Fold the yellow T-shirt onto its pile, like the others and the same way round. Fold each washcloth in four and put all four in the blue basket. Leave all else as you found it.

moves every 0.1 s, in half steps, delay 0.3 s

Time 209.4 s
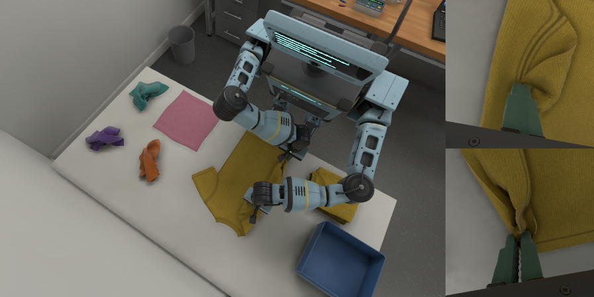C566 R575772356500600500418500557005e506684372 L534772302500600500418500558000e611712303

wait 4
R500496500497500497500
R499490501494500492500
R494488503491500486500
R493488504488500483500
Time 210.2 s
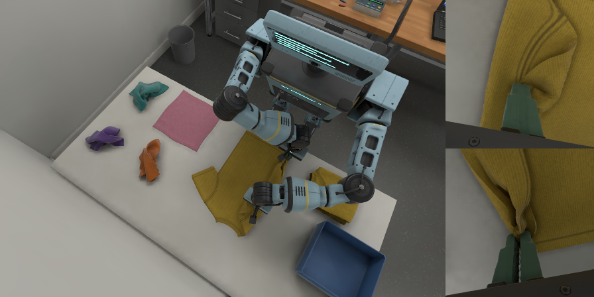C566 R575772357500600500418500557005e506684372 L534772302500600500418500558000e611712303

R490488507487500479500e450494527
R489488509484500477500 Le499490499
R485492510482500475500
R485496510482500472500
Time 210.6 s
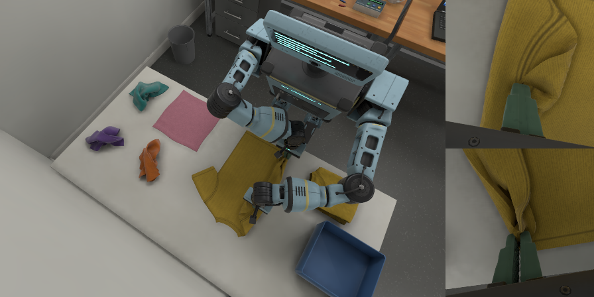C566 R574769357509599493419511557004e499683375 L534772302500600500418500558000e611712303

R486502512482500472500
R488502510482500475500
R490506510485500478500
R493510507488500481500
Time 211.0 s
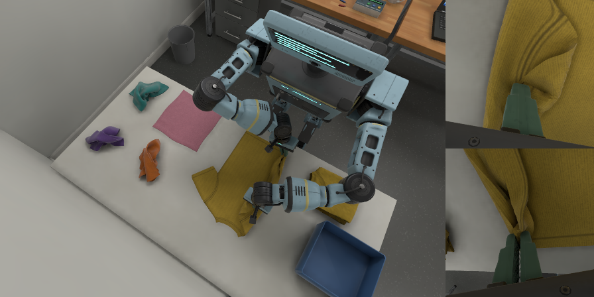C566 R571768359528594481423534554004e486685383 L534772302500600500418500558000e611710302

R494512503491500486500
R496510502493500490500
R499506501
hold
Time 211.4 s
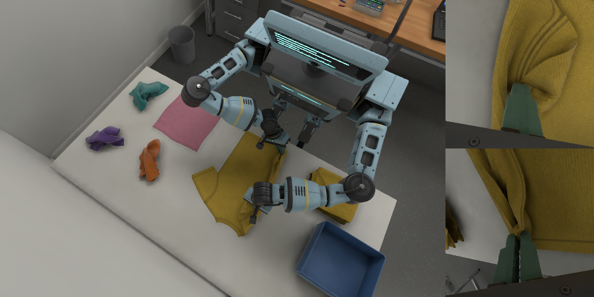C566 R569769361543585470430552549004e474695393 L534772302500600500418500558000e611710302

hold
R504496496503500503509e512484487
R507492493504500507507e519470477
R510490490506500508500
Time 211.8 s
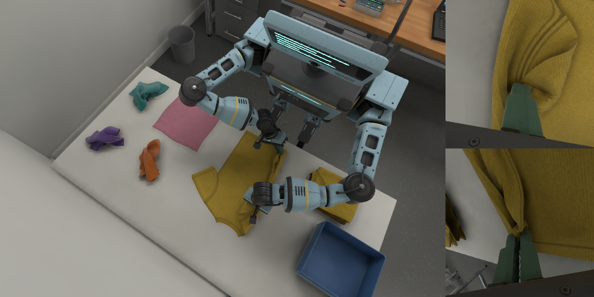C566 R568770362547582467433557547004e471699396 L534772302500600500418500558000e611710302

R511490488507500510490
R512488487507500510500
R515488487508500512500
R519492485509500514500
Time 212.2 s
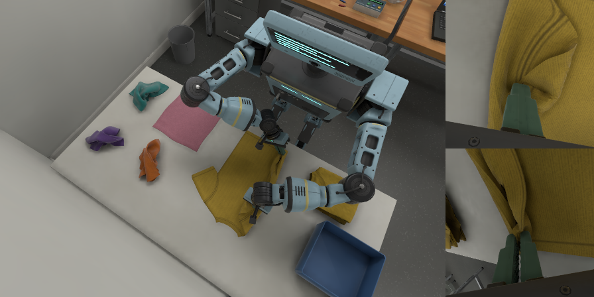C566 R570769360543585470431553549005e475695392 L534772302500600500418500558000e611710302

R523494481509500514500
R527494476509500514500
R529494475510500515500
R525496479510500515500e558474470
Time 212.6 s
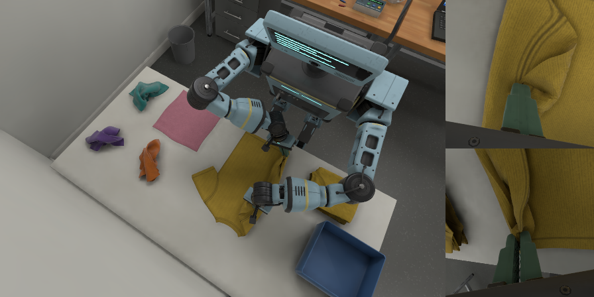C566 R573766358535590475426543552004e483688385 L534772302500600500418500558000e611710302

R518498484509500514500
R510500493501500501500
R500502500494500489500
R492508506490500485500
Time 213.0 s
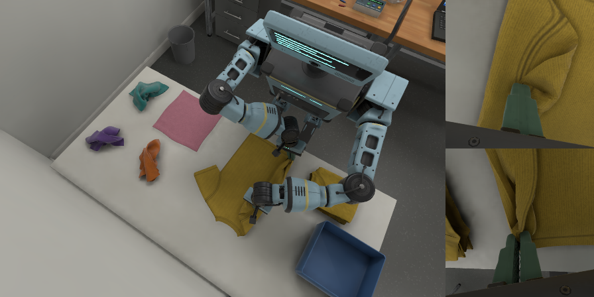C566 R579765353525595482422531555004e495682377 L534772302500600500418500558000e611711302

R490510507490500485500
R490510507490500485500
R488512508491500486500
R488512508491500486500
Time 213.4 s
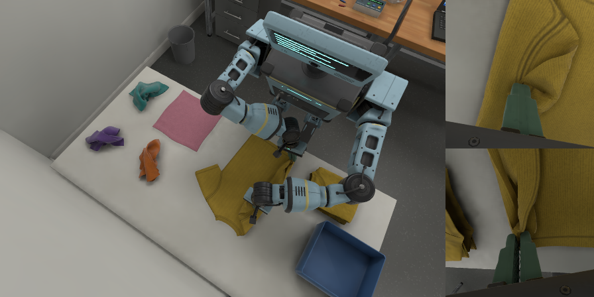C566 R579766352529594480423535554004e494684378 L534772302500600500418500558000e611711302

R490508507491500486500
R490508507491500489500
R490510507493500490500e475522521
R490510507494500492500
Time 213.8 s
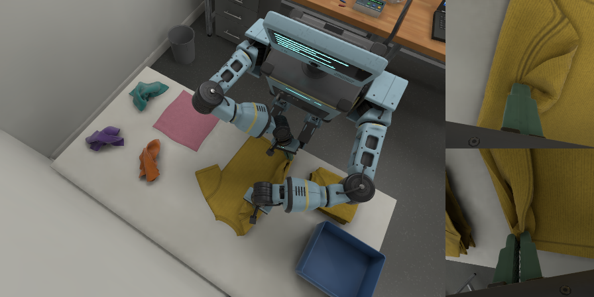C566 R577768354539588473428547551004e485690382 L534772302500600500418500558000e611711302

R492508506496500493500
hold
hold
R500500500
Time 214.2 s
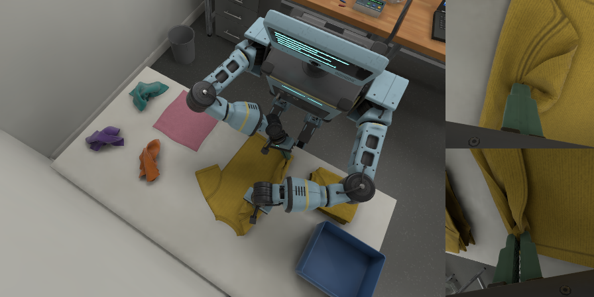C566 R575770356545583468432556548004e479696387 L534772301500600500418500558000e611710302

hold
R499500501500500500510
R499502499499500499505
R499504499499500499508
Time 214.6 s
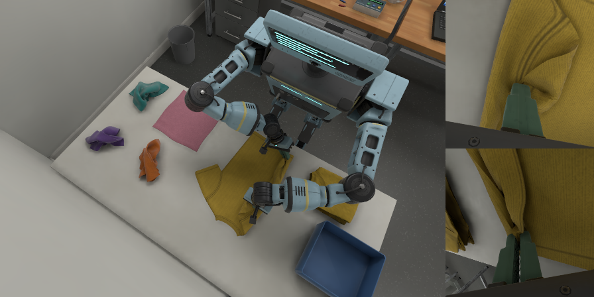C566 R574771356547582467433557547004e478697388 L534772302500600500418500558000e611710302

hold
R499502501500500500510
R497500503
R496494502501500501500 L500500500501500499510
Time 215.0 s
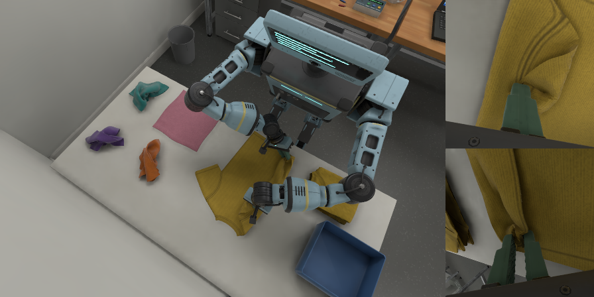C566 R574771356547582467433558547018e477698389 L534772302500600500418500558000e611710302

R493478504506500505500 L500484500501500499507
R490460507507500510500 L501466499499500499507
R483450512509500514500 L501452499
R475448518512500517503 L499446501500500500505
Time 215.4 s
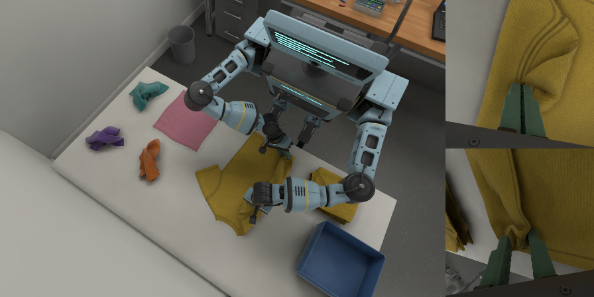C566 R573770357546582467433557547022e477698389 L534772302500600501418500558008e610710302

R468450522513502515500e508414518 L499448501
R461454524512504514500 L501452501
R453456524512506514500 L504454507
R446458523512506514500 L509454514500502500505
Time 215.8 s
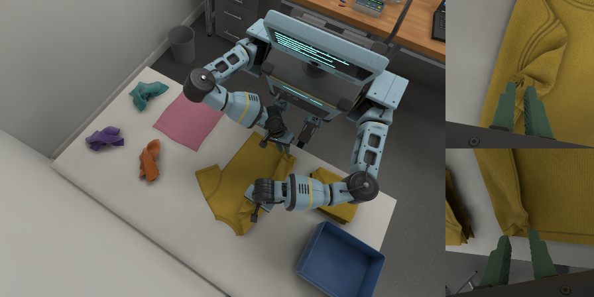C566 R569759360537589474427545552025e479682390 L534761302500600500418500558012e611706302

R436458519512508514500 L513454521
R427458517512508514500 L519454526500500500503
R418462514512508514500 L524458533
R411466513512508514503e469482569 L528460537501502499500
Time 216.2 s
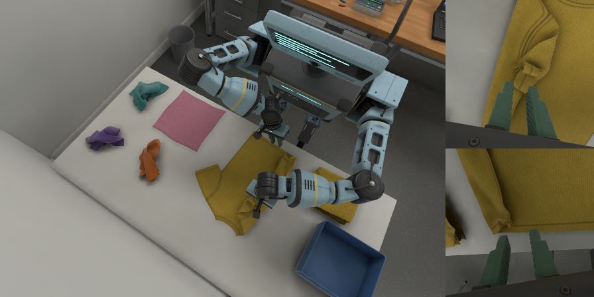C566 R558750365526594481426533558025e477668398 L535751304500600500419500558017e612701301

R406470510512508514500e471488569 L530466541e520478494
R403474508512508514500e473496565 L533470547500502500505
R401480504510508512500e474508558 L534476548
R402486502510508512500e469526551 L533480550
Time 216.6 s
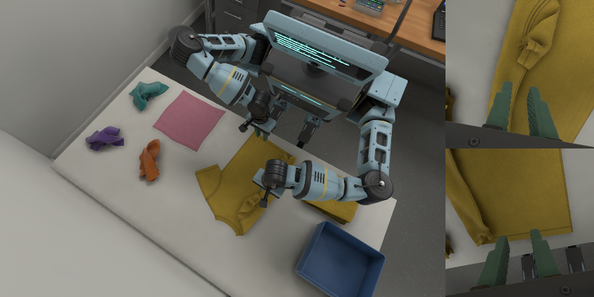C566 R540741368516598487427520565028e469663413 L541742311500600500419500559020e616697300

R405492502510508512500e473532541 L533488547501500499500
R409494500509506511500e482520537 L533490544501502499503
R419496499507504510500e488510530 L530494541
R432500500506504508500e492508523 L525498534
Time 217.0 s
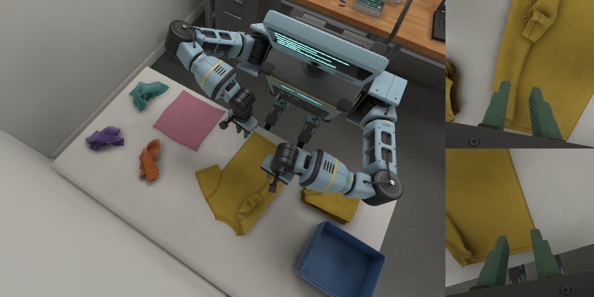C566 R519737370507600495430509570028e463665426 L548737322500600500419500559025e620693298

R459502500 L515500519
L504500507
R499500499501502501500
hold
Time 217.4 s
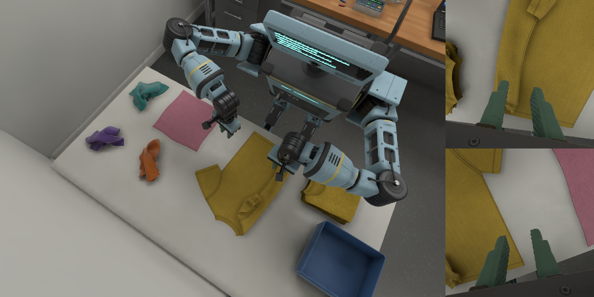C566 R503736370501600499432501573028e460668433 L554736330500600500420500560028e623693298

R497502497 L500500503
R488506486500504500500 L498502526
R478510471499508501500 L495504550500502500500
R469516460499512501500 L492508564
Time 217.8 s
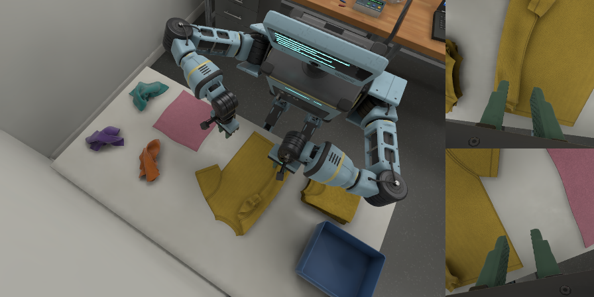C566 R502736370501600500432500573028e460669434 L554736330500600500420500560028e623693298

R466520455500514500500 L491512574
R464526453500516500500e505510469 L490520581500502500500
R463530452501518501500e506508467 L489526585
R463536455500518503500e506514464 L488532587500502500500
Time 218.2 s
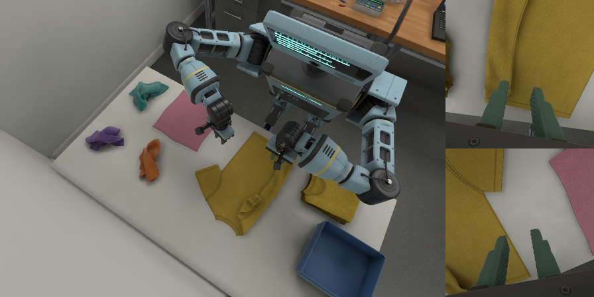C566 R497739363500600500437500578028e460670431 L553737342500600500420500561028e618693299

R466542457499518501500e504520466 L485538587500502500500
R470544461499520501500 L483542583
R475546468499520501500 L482546576503504500500
R482548472500516500500 L480548569
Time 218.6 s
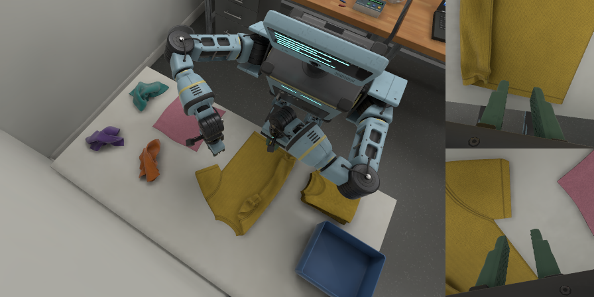C566 R489746353500600501448499586028e461673423 L551743360500600499421501562028e605695304

R486550476500512500500 L480554560500500500500
R492550479499510501500 L481558550
R495548482499508501500 L483558544
R501544484500506500500 L486552536
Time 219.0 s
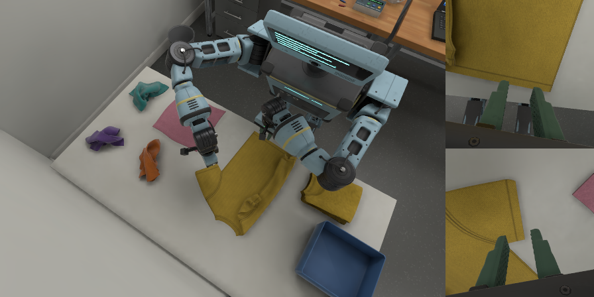C566 R484756346500600501460499592028e462678417 L546754377501600500423500563028e592700312

R501538490500506500500 L487544526
R501522496 L492526514
hold
hold
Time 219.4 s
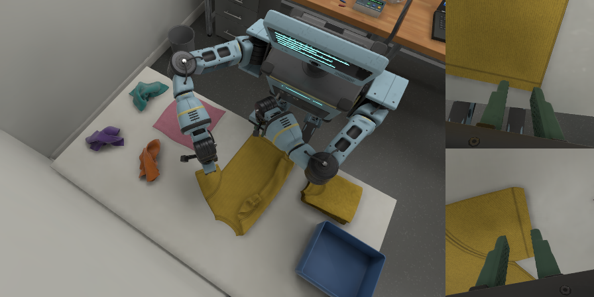C566 R484766342500600501466499594028e463684412 L543766386501600500422501563028e583707320

hold
R503516497e503502494 L499518499
R504530496499500499500e504508490 L499532499500500503500e503508497
R501522496 L501524499e503502497
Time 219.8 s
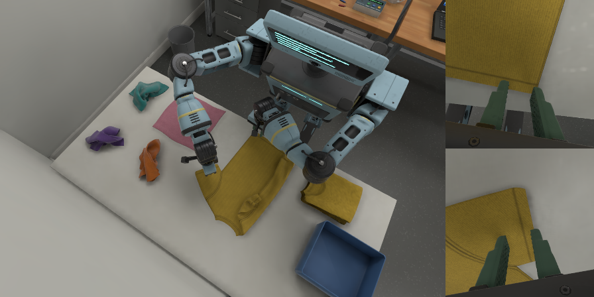C566 R484768342499600501467499594028e463686411 L542768387501600500422500563028e582709321

R500506497
L500502500
hold
hold
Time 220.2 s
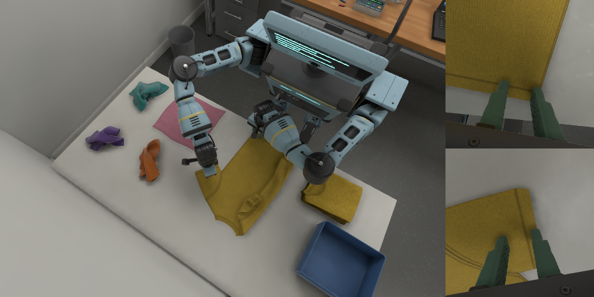C566 R484772341500600500467500594028e463687409 L542772387499600500422499563028e582710321

R500504500 L500502500
R500506500 L500504500
R500508500 L500506500
R500506500 L500506500
R500506500 L500506500
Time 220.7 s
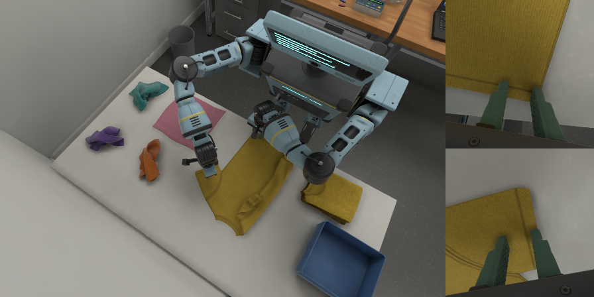C566 R484773341500600500467500594028e463687409 L542773387500600500422499563028e583711321

R500506500500500500497 L500504500
R500508500500500500509 L500504500
R500508500500500500496 L500506500500500500492
R500508500 L501506499
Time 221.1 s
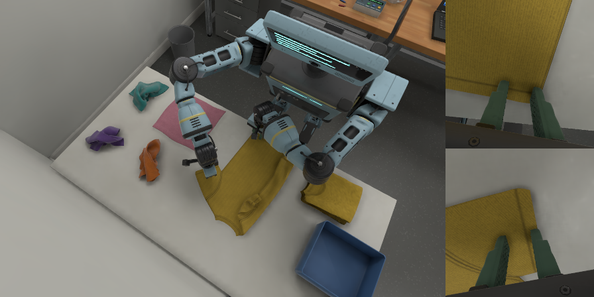C566 R484774341500600500467500594028e463688409 L542774387500600500422500563028e583711321

R501508496500500500490 L503506497500500500494
R503508494 L504506496
R503506494500500500493 L505506494500500500494
R503506494 L507506493
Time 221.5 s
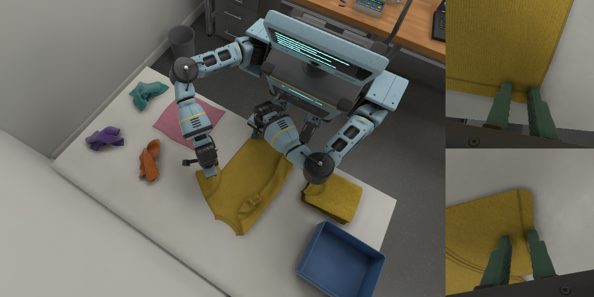C566 R484774340500600500467500594017e464688408 L542774386499600500422499563016e583712321

R503506494500500500497 L505506494500500500497
R503508494 L505506494
R503508494 L505506494499500499495
R501506496 L505506494
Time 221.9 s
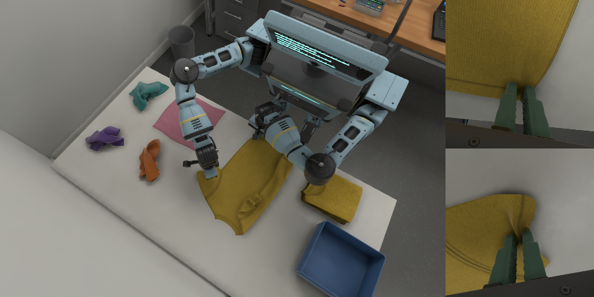C566 R485774339499600500467500594005e464688407 L543774386499600500422499563004e584712320

hold
hold
R500508500
L503504497
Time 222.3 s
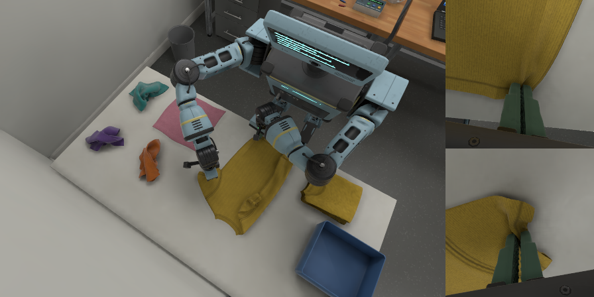C566 R485774338499600500467500594005e465688406 L544774385499600500422500563002e584712320

hold
L501506499
R500506500
hold
hold
R500508500
hold
hold
R500506500
hold
R500508500
hold
hold
hold
R500506500
hold
R500508500
hold
hold
hold
R500506500
hold
R500508500
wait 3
R500506500
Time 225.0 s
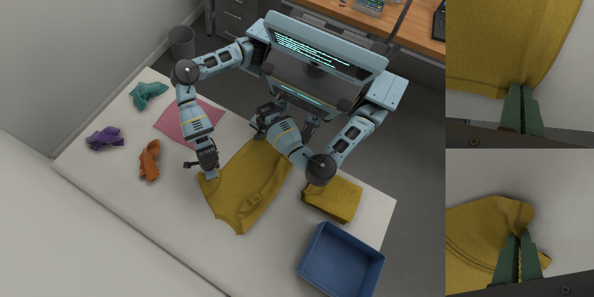C566 R485774338499600500467500594005e465688406 L544774385499600500422500563002e584711320

hold
R500508500
hold
hold
hold
hold
R500506500
hold
R500508500
hold
hold
hold
hold
R500506500
hold
R500508500
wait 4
R500506500
hold
hold
hold
Re495518506
Re492528509
Re492532509
R501496499501498501500e495526506 L500500497501500501500
R503482497501494501500 L503494497504500504500
R505470494503490503500 L503490497504500504500
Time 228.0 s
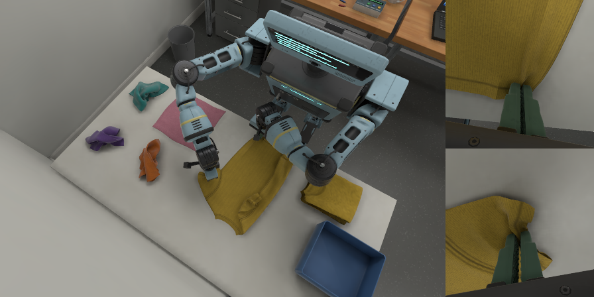C566 R485774338499600500467500594005e464691407 L544774385499600500422500563002e584711320

R508464494504490504500 L503488497504500504500
R511464491504488504500 L504486496504500507500
R512464490504488504500 L505486494506500508500
R516464485504486507500 L507486496507500507500
